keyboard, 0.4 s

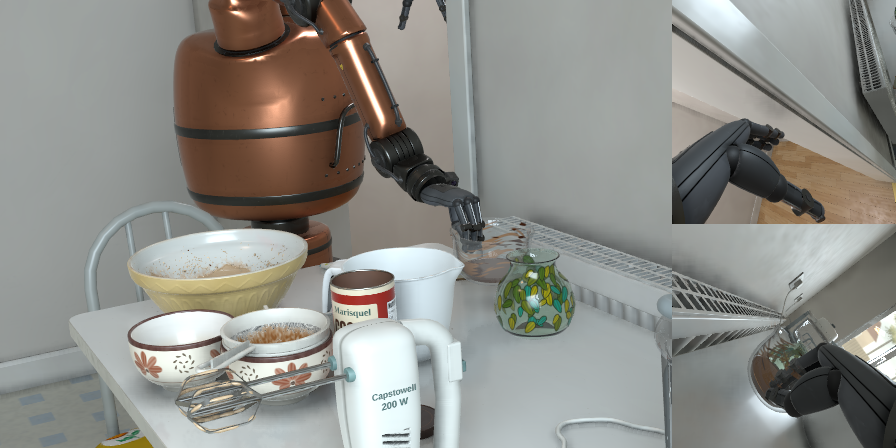R 179 477 1678, 22 91 -34, 51 -41 -76, 0, tips 13 30 104, 17 42 104, 3 41 104, -11 45 102. L 162 174 2204, 0 100 0, -94 0 34, 81, tips 13 10 103, 18 -89 104, 3 -89 105, -11 -90 102. Camera 1298, -2 25 97, 100 8 0

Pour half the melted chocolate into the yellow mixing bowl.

R> a20 r88 w5 e1 thumb 1 5 -5 index 0 -4 -4 middle 0 -2 -2 ring 1 -2 -2
